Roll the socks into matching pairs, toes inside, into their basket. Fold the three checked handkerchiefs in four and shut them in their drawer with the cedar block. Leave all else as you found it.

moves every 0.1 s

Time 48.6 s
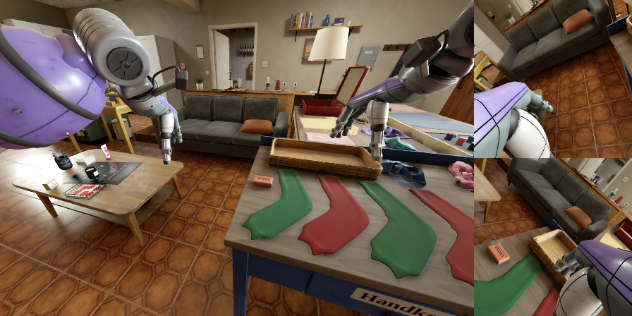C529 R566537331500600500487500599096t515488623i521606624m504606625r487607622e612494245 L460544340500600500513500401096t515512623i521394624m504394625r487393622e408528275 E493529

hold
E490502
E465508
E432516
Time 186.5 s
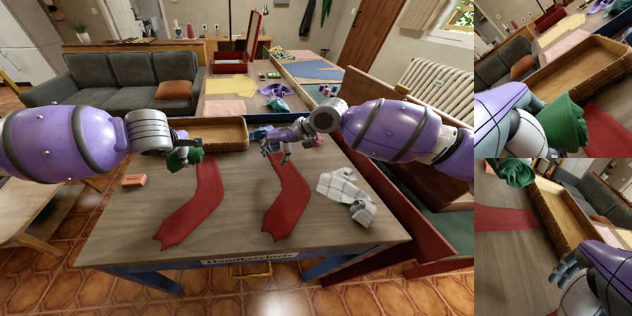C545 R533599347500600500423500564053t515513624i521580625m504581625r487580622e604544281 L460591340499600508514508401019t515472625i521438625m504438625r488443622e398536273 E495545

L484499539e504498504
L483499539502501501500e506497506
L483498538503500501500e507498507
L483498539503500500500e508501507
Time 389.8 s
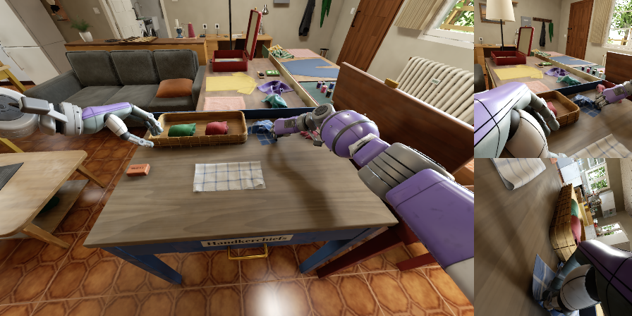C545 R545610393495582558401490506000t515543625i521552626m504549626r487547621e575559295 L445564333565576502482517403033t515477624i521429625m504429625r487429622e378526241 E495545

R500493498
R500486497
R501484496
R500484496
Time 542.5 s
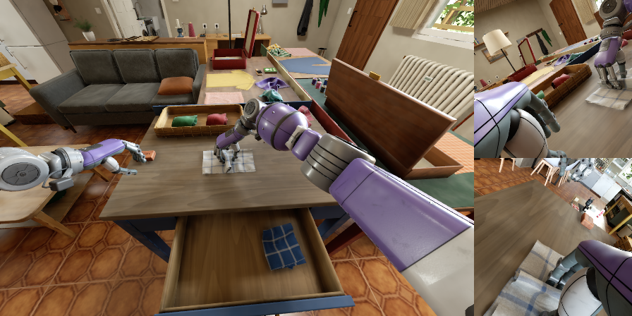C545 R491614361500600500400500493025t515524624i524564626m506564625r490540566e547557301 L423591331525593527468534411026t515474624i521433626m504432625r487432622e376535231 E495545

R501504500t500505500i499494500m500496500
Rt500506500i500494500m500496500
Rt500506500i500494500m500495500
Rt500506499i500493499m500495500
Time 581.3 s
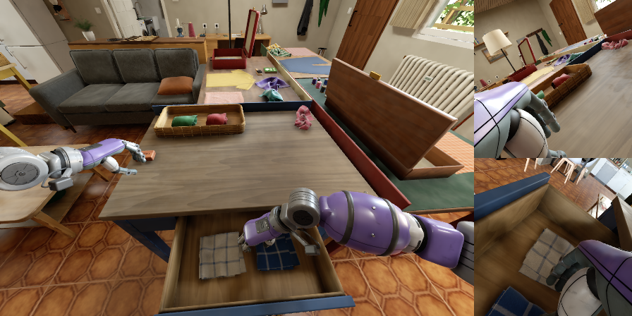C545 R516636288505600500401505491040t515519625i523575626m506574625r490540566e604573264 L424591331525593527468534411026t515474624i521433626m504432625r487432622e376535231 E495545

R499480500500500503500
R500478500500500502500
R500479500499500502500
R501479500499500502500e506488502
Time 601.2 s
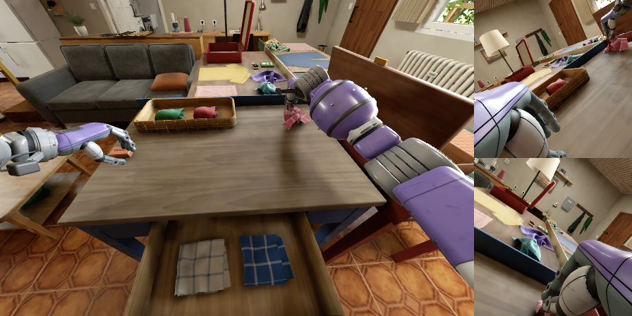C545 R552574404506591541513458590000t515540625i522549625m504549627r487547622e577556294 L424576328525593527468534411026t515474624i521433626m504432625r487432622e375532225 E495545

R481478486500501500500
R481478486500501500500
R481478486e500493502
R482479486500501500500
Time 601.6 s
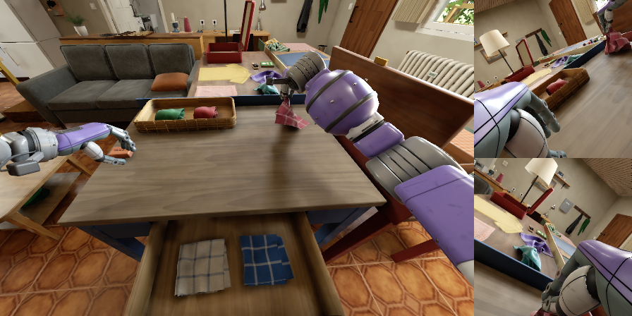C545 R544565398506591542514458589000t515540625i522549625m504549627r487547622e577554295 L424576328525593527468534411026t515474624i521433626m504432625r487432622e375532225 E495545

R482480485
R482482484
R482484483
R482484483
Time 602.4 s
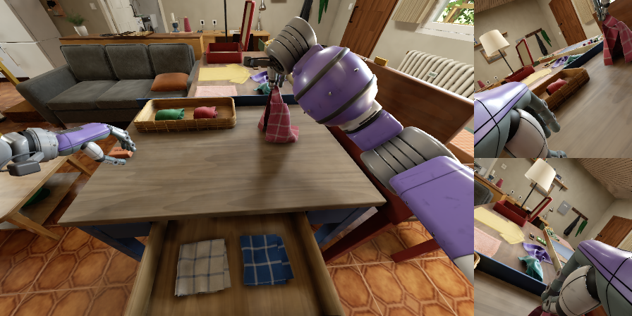C545 R529550384507590542516457589000t515540625i522549625m504549627r487547622e573551297 L424576328525593527468534411026t515474624i521433626m504432625r487432622e375532226 E495545

R482484484
R482483483e492490505
R482484483499501500500e491489505
R482484483
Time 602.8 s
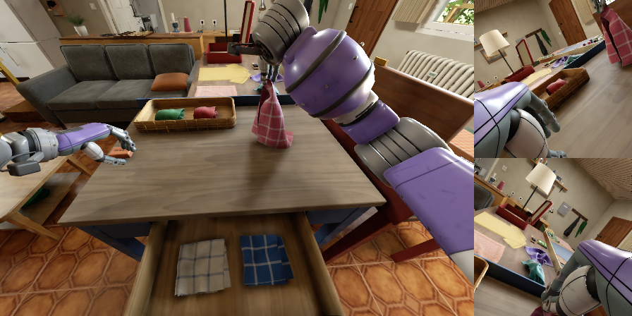C545 R521542376507590542516457589000t515540625i522548625m504549627r487547622e569548299 L424576328525593527468534411026t515474624i521433626m504432625r487432622e375532226 E495545

R483485481500499501500
R484485478500497502500
R485485477500497503500
R483485477500497503500
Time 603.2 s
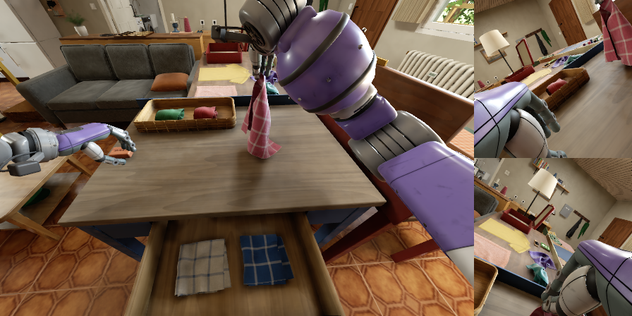C545 R514536367503590542515458589000t515540625i522548625m504549627r487547622e566546301 L424576328525593527468534411026t515474624i521433626m504432625r487432622e375532226 E495545

R483486477500497503500
R484486477500497503500
R484486477500497503500
R485487479500497503500
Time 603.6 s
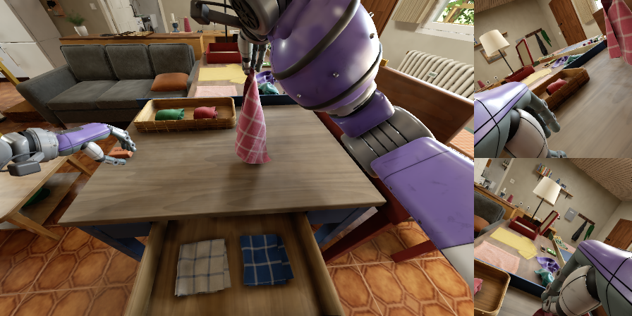C545 R506530357497590543513458590000t515540625i522548625m504549627r487547622e562544302 L424576328525593527468534411026t515474624i521433626m504432625r487432622e375532226 E495545

R491492487
R497497496500499500500
hold
hold
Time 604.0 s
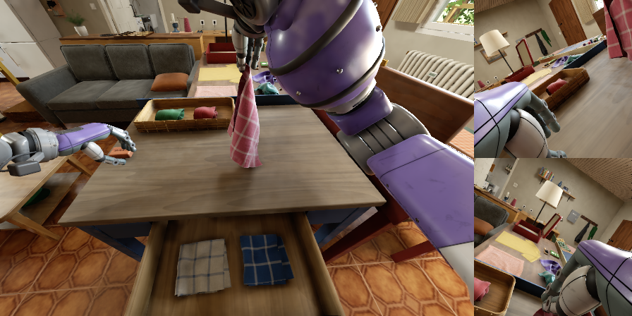C545 R504528354495590543512458590000t515540625i521547625m504549627r487547622e560543302 L424576328525593527468534411026t515474624i521433626m504432625r487432622e375532226 E495545

hold
L500499500
R500496500e497499500 L500495500e500499499
R500488499e492498498 L500488500e500495499
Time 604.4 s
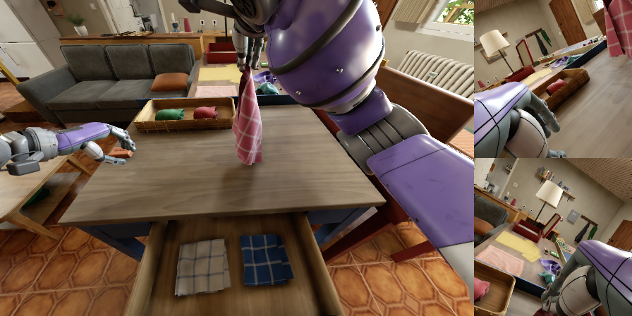C545 R504527354495590543511458590000t515540625i521547625m504549627r487547622e560544302 L424576328525593527468534411026t515474624i521433626m504432625r487432622e375532226 E495545

R500481499e488494497 L500482500e501489499
R500475499501500500500e486490496 L500476500501500500500e501486499
R500472500e485486497 L500471500e501484498
R500474500e488484497 L500475500e501484499
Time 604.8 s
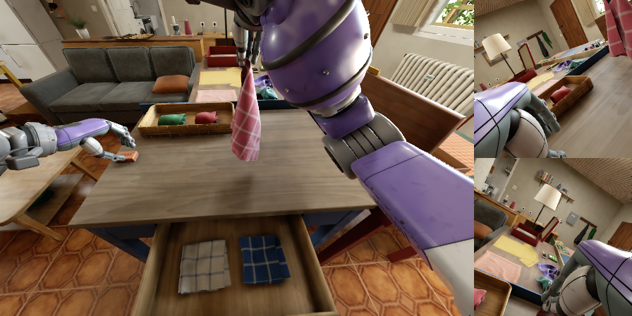C545 R504525355495590544511457590000t514540625i521547624m504550627r487547622e554547303 L424574330525593528468535412026t515474624i521433626m504432625r487432622e375535227 E495545

R500478500e491485496 L500478501e501484500
R500479500e492484496 L500479500e501484500
R500479500e493484496 L500478500e501484499
R500481500e493486495 L500481500e501485500
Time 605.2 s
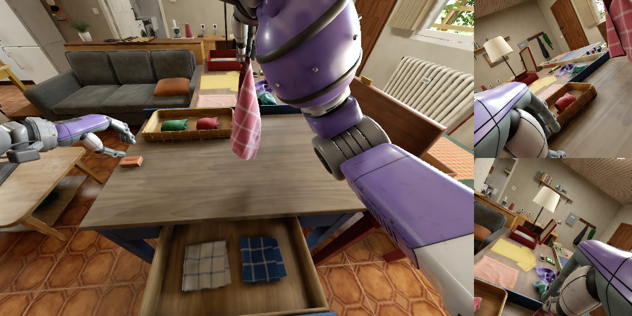C545 R504524357495590544511457590000t514540625i521547624m504550627r487547622e550549303 L423573332525593528468535412026t515474624i521433626m504432625r487432622e376537228 E495545

R500481500e493485494 L500481500e501485500
R500480500e492485493 L500480500e502485499
R500482500e491486492 L500482500e502486500
R499489501e492491490 L500488500e503489500
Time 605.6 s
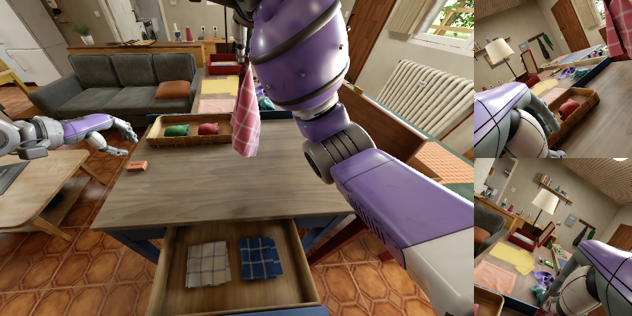C545 R503525360495590544511457590000t514540625i521547624m504550627r487547622e546553303 L423574335525593528468535412026t515474624i521433626m504432625r487432622e376540231 E495545

R500498502499500500500e491500492 L500498500499500500500e502498500
R500502501 L500502500e501503500
hold
hold
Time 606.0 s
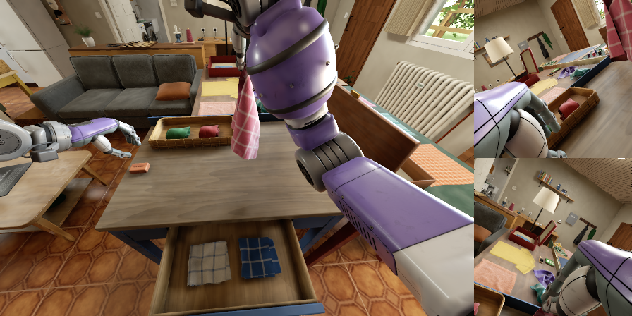C545 R503529362495590543511458590000t514540625i521547624m504550627r487547622e544557302 L423578336525593527468534411026t515474624i521433626m504432625r487432622e377544232 E495545

hold
hold
hold
hold
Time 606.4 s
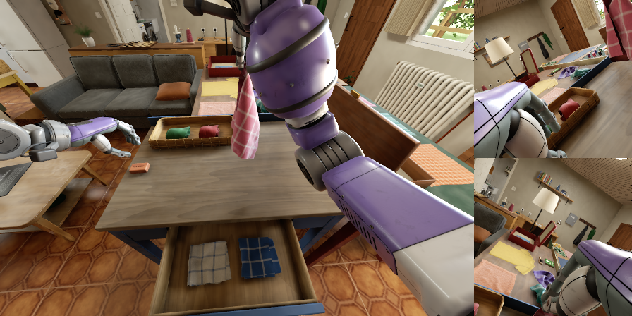C545 R503529362495590543511458590000t514540625i521547624m504550627r487547622e544556302 L423577336525593527468534412026t515474624i521433626m504432625r487432622e377543232 E495545

hold
hold
hold
hold
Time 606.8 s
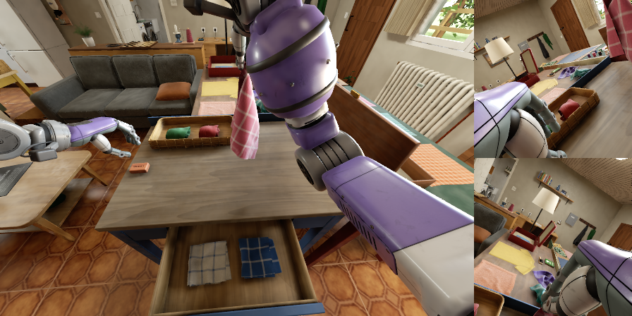C545 R503529362495590543511458590000t514540625i521547624m504550627r487547622e544556302 L423577336525593527468534412026t515474624i521433626m504432625r487432622e377543233 E495545

hold
hold
hold
hold
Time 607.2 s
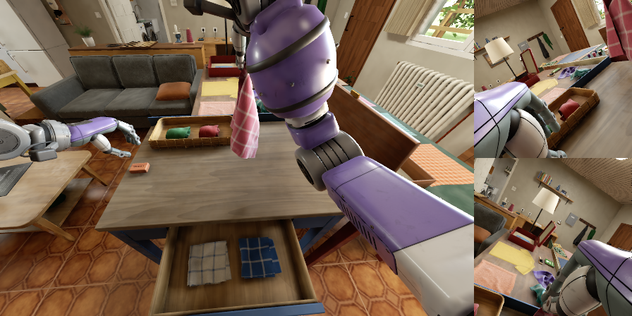C545 R503528362495590543511458590000t514540625i521547624m504550627r487547622e544556302 L423577336525593527468534412026t515474624i521433626m504432625r487432622e377543233 E495545

hold
hold
hold
hold
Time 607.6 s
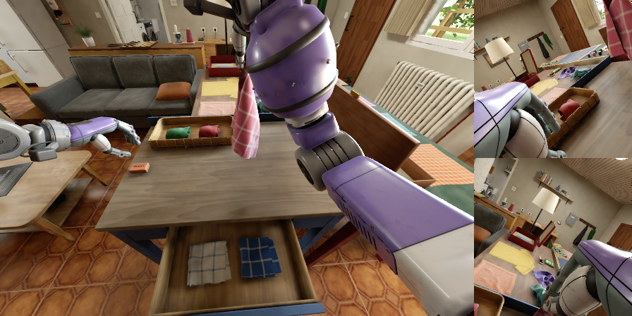C545 R503528362495590543511458590000t514540625i521547624m504550627r487547622e544556302 L423577336525593527468534412026t515474624i521433626m504432625r487432622e377543233 E495545

hold
L507502500500496495500t500503500i500498500m500498501r500497500
L514504500501491490500
L517504500502490488500i500498500m500498500
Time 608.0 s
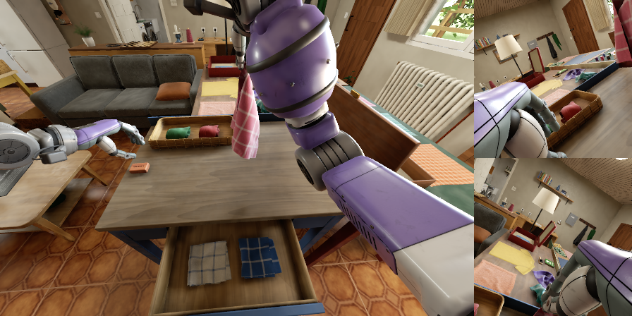C545 R503528362495590543511458590000t514540625i521547624m504550627r487547622e544556302 L427578336531590530479537410030t514476624i521431626m504431626r487430622e377544232 E495545

L517503500502490487500
L517504500502490487500
L517504500502490488500
L517504500502490488500
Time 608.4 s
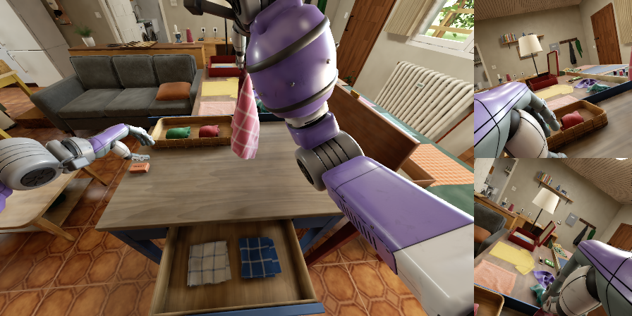C545 R503528362495590543511458590000t514540625i521547624m504550627r487547622e544556302 L435579337542582538500542409031t514476624i521430626m504430625r487429622e377547231 E495545

L517504501502490487500
L517504501502490487500
L517504500502490488500
L517504500502490488500
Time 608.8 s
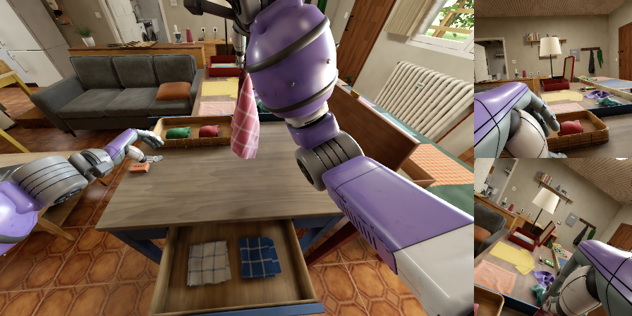C545 R503528362495590543511458590000t514540625i521547624m504550627r487547622e544556302 L443581337550572547521543412031t514476624i521430626m504430625r487429622e380558231 E495545

L517505500502489487500
L517505501502489488500e520539500
L517504501502490488500
L518504500502490488500
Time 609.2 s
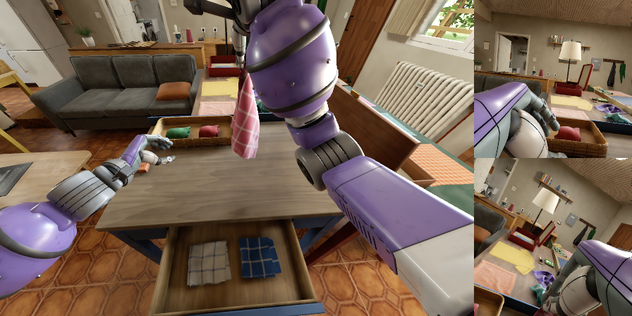C545 R503528362495590543511458590000t514540625i521547624m504550627r487547622e544556302 L449582337554562556540540417031t514476624i521430626m504430625r487429622e389575230 E495545

L518505500502490488500
L519505500502490488500
L518504500502490488500
L518505500502490488500
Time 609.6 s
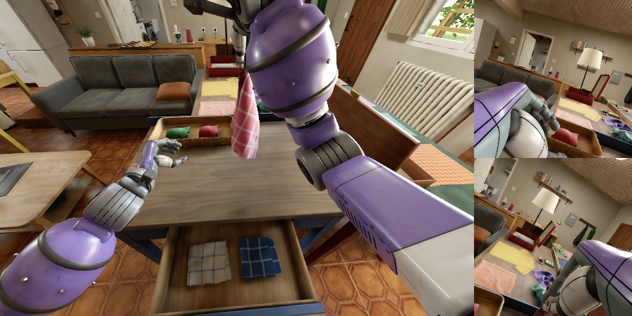C545 R503528362495590543511458590000t514540625i521547624m504550627r487547622e544556302 L458584338555549567561532427031t514476624i521430626m504430625r487429622e404592229 E495545

L518505500502490488500
L518505500502490487500e544526496
L518504500502490488500
L519504500502490488500
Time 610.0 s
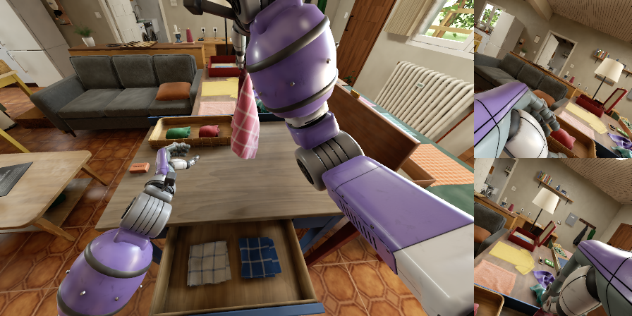C545 R503528362495590543511458590000t514540625i521547624m504550627r487547622e544556302 L466585338552537577576521438031t514476624i521430626m504430625r487429622e423604227 E495545

L519505500501490488500
L519505501501490487500e542511497
L519504501502490488500e533506500
L519504501502490488500e530505501
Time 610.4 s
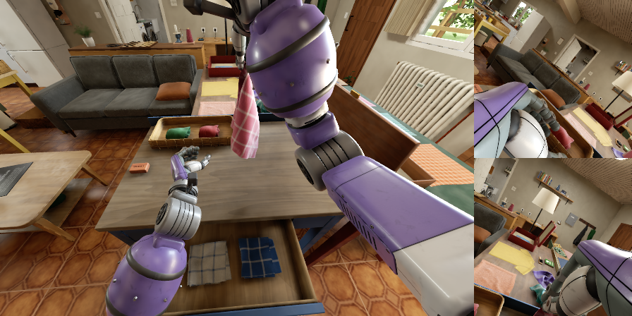C545 R503528362495590543511458590000t514540625i521547624m504550627r487547622e544556302 L474587339546526585587507451031t514476624i521430626m504430625r487429622e441609226 E495545

L517505500502490488500e526503502
L511502500501494493500
hold
hold
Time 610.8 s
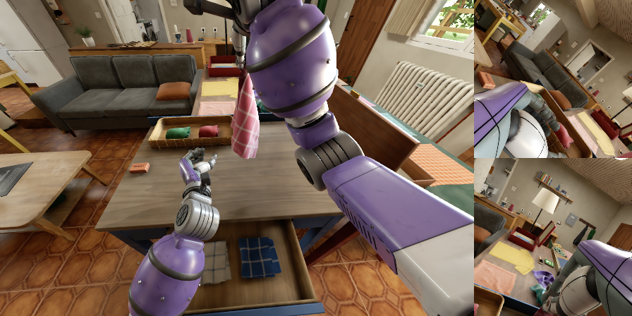C545 R503528362495590543511458590000t514540625i521547624m504550627r487547622e544556302 L477587339541521589591500458031t514476624i521430626m504430625r487429622e448610226 E495545

hold
hold
R501500501500494499500e510499501 L501499500500501500500t501503500i500496500m500497500r500497500e494500502
R501500501499487498500e520497502 L501497500t501505500i500495500m500495500r500495500e490499505
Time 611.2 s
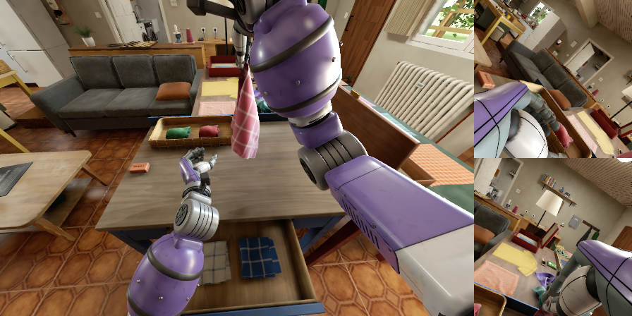C545 R503528362493590543505458590000t514540625i521547624m504550627r487547622e545556303 L477587339542521588590500457034t515478624i521429626m504429625r487428622e447610227 E495545

R502500501499485498500e524495502 L501497500500502500500i500495500e488498506
R503499502499485499500e525495501 L502497500t500503500e488498506
R502499502499484498500e525494500 L501497501500502500500e488498507
R502499502499484498500e523493500 L501496501500502500500e488498507
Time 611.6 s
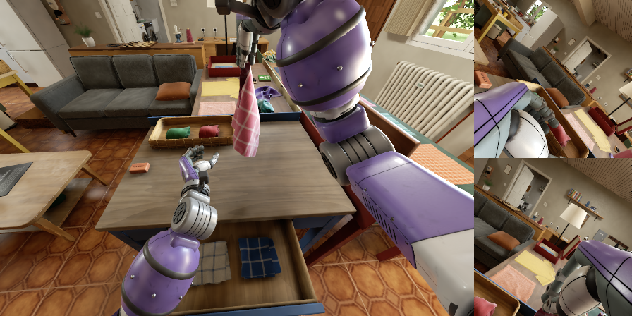C545 R504528363487591539483459590000t514540625i521546624m504550627r487547622e556554303 L478586339545521587589500454041t515481624i521425626m504425625r487424622e442609229 E495545

R502500501499484498500 L501496500500502500500
R502500501499485498500 L502497500500502500500
R502500502498485498500 L501497500500502500500
R502500502498484498500 L501497500500502500500
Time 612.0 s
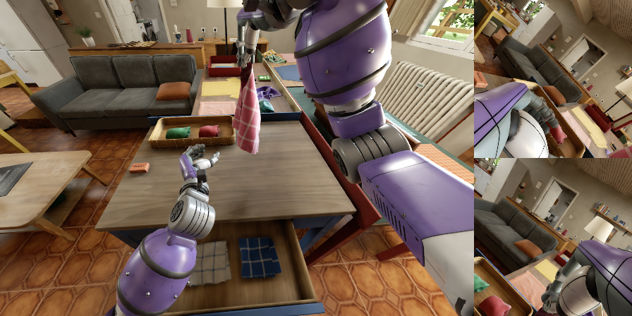C545 R504528363482592534464462585000t514540625i521546624m504550627r487547622e561552303 L479584339547521586588500452041t515481624i521425626m504425625r487424622e440608231 E495545

R501500501499484499500 L501497501500502500500
R501500501499485499500 L501496501500502500500
R502500502499485498500 L501496500500502500500
R502499502499485498500 L501497500500502500500
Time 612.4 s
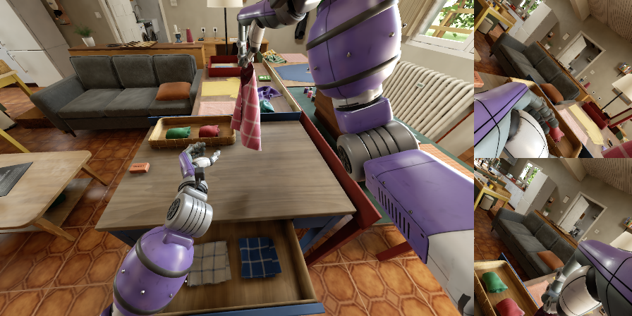C545 R505528363477594527442465573000t514540625i521546624m504550627r487547622e563551303 L479583339550521584586500449041t515481624i521425626m504425625r487424622e439608232 E495545

R501500502499485498500 L501497500500502500500
R501500502499485498500 L501496500500502500500
R501500502499485498500 L501496500500502500500
R501499502499485498500 L501497501500502500500
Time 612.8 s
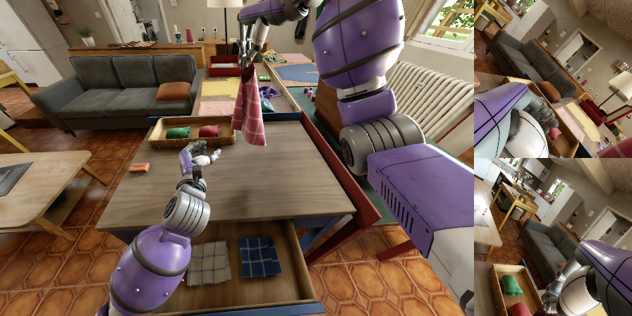C545 R505528364475595520426468559000t514540625i521546624m504550627r487547622e563548304 L480581339552521583585499447041t515481624i521425626m504425625r487424622e437607233 E495545

R501500502499485498500 L501497501500502500500
R501500502499484498500 L501497500500502500500
R501500501499485498500 L502497500500502500500
R501499501499485498500 L502496500500502500500
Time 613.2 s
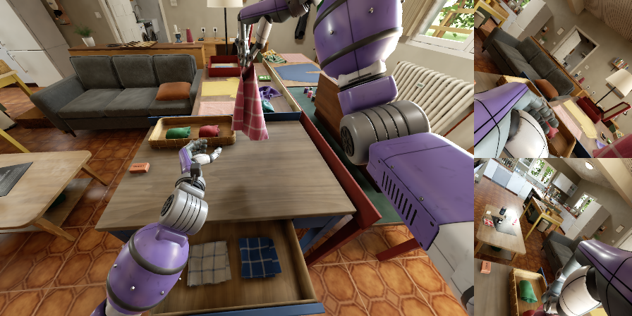C545 R505528364474596513414471543000t514540625i521546624m504550627r487547622e561542305 L480580339554521581583499445041t515481624i521425626m504425625r487424622e436607234 E495545

R501500502499485498500 L501496500500502500500
R501500502499486498500 L501497500500502500500
R500500501500491498500
R500500500500497499500
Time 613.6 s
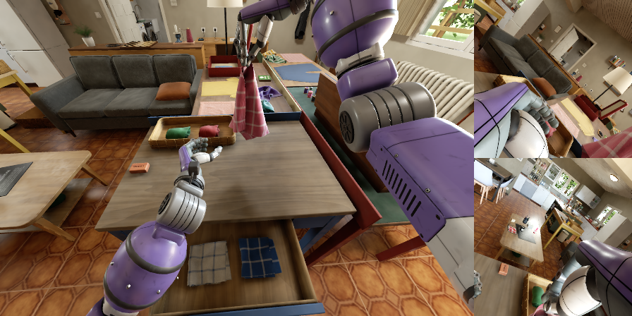C545 R506528365475597507407474525000t513540625i521546624m504550627r487547622e558536306 L481579339556521580582500443041t515481624i521425626m504425625r487424622e435607235 E495545

L500500500
hold
hold
hold
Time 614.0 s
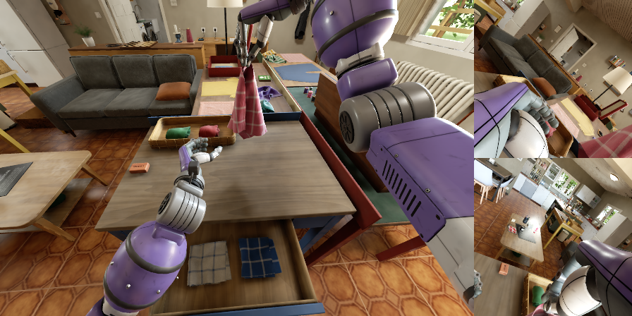C545 R506528365475597507407474526000t513540625i521546624m504550627r487547622e558536306 L481579339556521580582500443041t515481624i521425626m504425625r487424622e435607235 E495545

hold
hold
hold
hold
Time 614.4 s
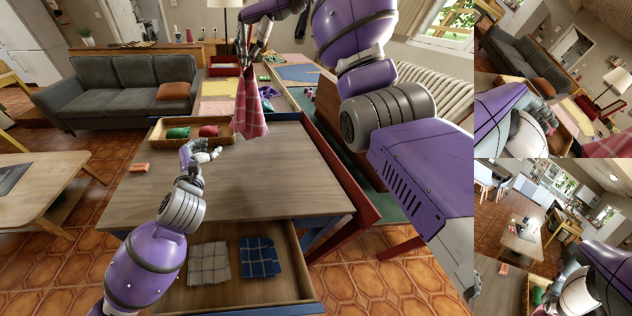C545 R506528365475597507407474526000t513540625i521546624m504550627r487547622e558536306 L481579339556521580582500443041t515481624i521425626m504425625r487424622e435607235 E495545

hold
hold
hold
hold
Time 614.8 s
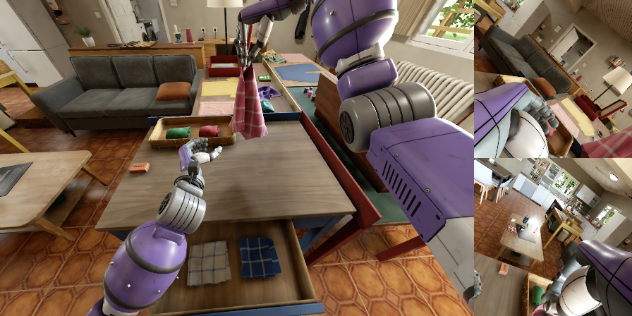C545 R506528365475597507407474526000t513540625i521546624m504550627r487547622e558536306 L481579339556521580582499443041t515481624i521425626m504425625r487424622e435607235 E495545

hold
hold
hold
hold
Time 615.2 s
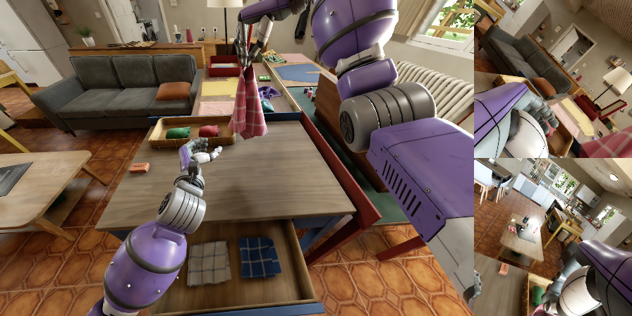C545 R506528365475597507407474526000t513540625i521546624m504550627r487547622e558536306 L481579339556521580582499443041t515481624i521425626m504425625r487424622e435607235 E495545

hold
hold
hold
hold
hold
